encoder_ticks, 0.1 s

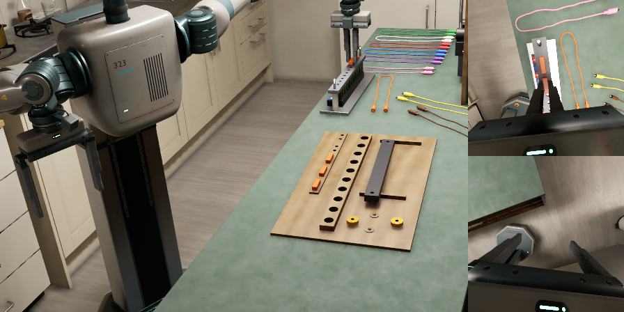R joints 125 70 -107 121 108 -97 51, 457 -392 268, 0 0 -100, 0 -100 0, 128. L joints 85 125 -90 87 -87 86 -100, 104 841 116, 0 0 -100, 89 45 0, 13. Torso joints 706. Base. Camera 1668 -799 960, -73 50 -47, 61 78 -11
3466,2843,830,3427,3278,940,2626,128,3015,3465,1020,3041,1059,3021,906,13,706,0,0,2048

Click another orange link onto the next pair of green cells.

3466,2843,830,3427,3278,940,2626,128,3016,3465,1016,3042,1058,3018,907,0,706,0,0,2048
